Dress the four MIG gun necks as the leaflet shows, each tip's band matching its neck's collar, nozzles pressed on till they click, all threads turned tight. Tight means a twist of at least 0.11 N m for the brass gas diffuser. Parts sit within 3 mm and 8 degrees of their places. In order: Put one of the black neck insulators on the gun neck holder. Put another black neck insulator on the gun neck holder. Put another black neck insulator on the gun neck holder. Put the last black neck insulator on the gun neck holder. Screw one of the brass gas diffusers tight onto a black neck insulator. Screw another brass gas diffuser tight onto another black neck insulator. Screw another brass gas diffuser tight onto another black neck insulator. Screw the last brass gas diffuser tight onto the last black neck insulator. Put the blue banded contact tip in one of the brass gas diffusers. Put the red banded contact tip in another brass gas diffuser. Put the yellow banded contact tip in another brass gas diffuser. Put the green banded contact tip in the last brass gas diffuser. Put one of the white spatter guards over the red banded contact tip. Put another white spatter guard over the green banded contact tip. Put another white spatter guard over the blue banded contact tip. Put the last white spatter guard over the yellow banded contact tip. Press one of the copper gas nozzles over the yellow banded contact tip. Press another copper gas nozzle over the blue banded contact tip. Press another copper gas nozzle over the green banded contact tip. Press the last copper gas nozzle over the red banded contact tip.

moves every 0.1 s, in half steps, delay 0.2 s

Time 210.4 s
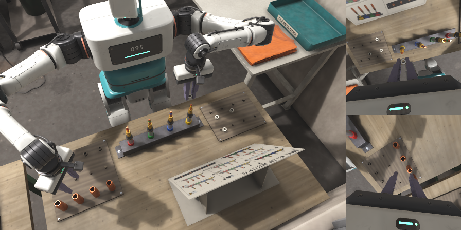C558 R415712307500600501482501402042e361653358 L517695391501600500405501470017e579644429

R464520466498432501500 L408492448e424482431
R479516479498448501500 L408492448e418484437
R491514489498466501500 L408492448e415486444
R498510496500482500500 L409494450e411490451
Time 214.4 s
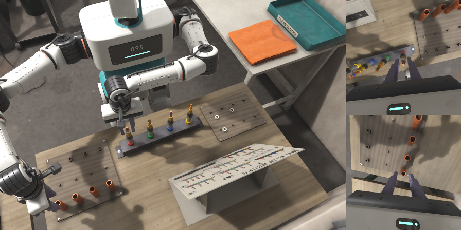C558 R402720295500600500550500413042e361656358 L460709360500600500404500470029e527644394

L500482500
L502462499
L504440500
L511424504
L530416513
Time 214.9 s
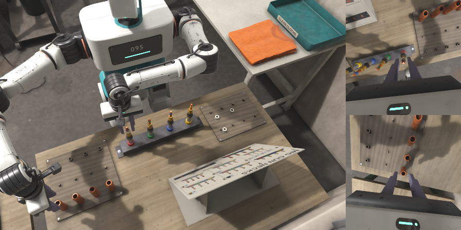C558 R402720295500600500550500413042e361656358 L460705360500600500405500470029e527642394

L555420523e542460525
L578448535e571472531
L594478542e591492535
L602504544e597508539
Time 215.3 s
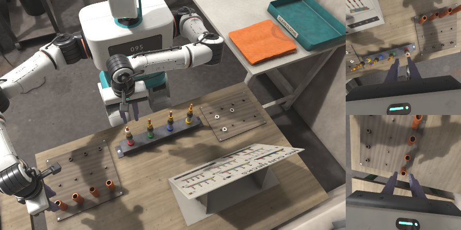C558 R402720295500600500550500413042e361656358 L467687362500600499405500470029e532635398

L603516543e597520543
L602522544e593524550
L602524544e588524557
L602524544e582526563
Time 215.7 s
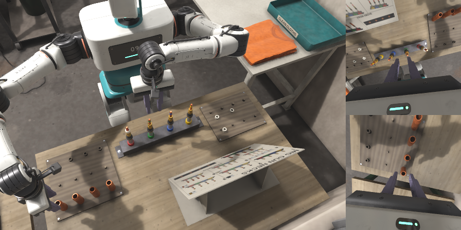C558 R402720295500600500550500413042e361656358 L488686371500600499405499470029e553635407

L603522543e579530571
L603522543e573532577
L602522544e564530581
L600522544e557532586
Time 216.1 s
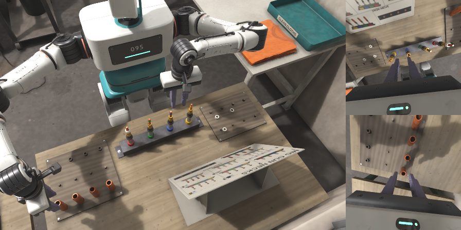C558 R402720295500600500550500413042e361656358 L511691381499600499405499470029e572641421

L602520544e548532590
L602520544e541532593
L602522544e532532593
L602522544e524528595
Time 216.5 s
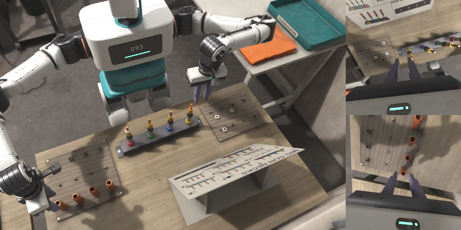C558 R402720295500600500550500413042e361656358 L533695390499600499405499470029e586648440

L602524544
L596534542
L590550538
L576570531
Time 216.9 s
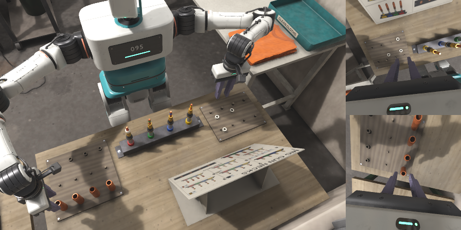C558 R402720295500600500550500413042e361656358 L555700399499600500404499470029e592655462

L557586524
L535592515
L519590507
L506576504
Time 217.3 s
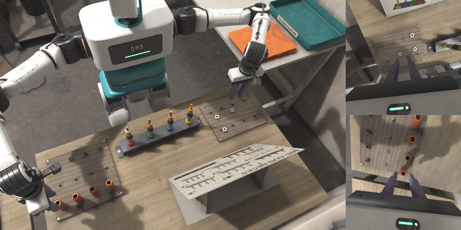C558 R402720295500600500550500413042e361656358 L572715406499600500404499470029e592662477

L501556502
L500536500
L499522498
L499512498
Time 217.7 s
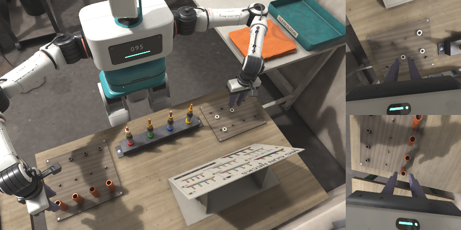C558 R402720295500600500550500413042e361656358 L574732408500600500404500471029e591665481

L500506500
hold
hold
hold
